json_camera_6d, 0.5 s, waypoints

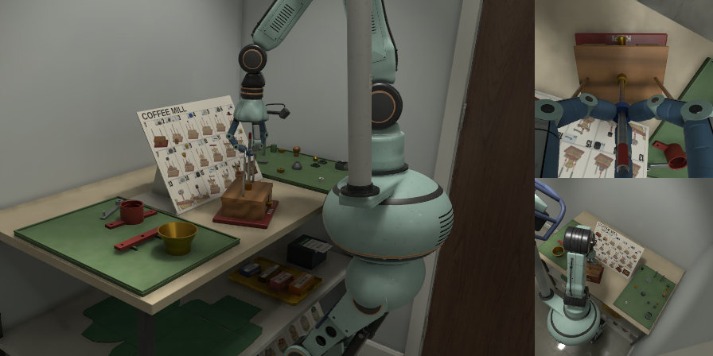R -48 -68 1414, -5 95 29, -65 20 -74, 15, tips 0 -17 133, 12 7 133, -14 7 132. Base. Camera 563, 6 -95 -32
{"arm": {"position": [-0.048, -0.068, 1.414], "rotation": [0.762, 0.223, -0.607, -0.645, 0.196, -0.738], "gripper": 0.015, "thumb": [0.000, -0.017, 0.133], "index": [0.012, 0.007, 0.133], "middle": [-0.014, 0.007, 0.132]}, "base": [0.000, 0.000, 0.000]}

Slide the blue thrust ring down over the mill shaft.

{"arm": {"position": [-0.049, -0.040, 1.423], "rotation": [0.762, 0.227, -0.607, -0.646, 0.194, -0.738], "gripper": 0.001, "thumb": [0.000, -0.014, 0.131], "index": [0.008, 0.005, 0.129], "middle": [-0.009, 0.004, 0.129]}, "base": [0.000, 0.000, 0.000]}
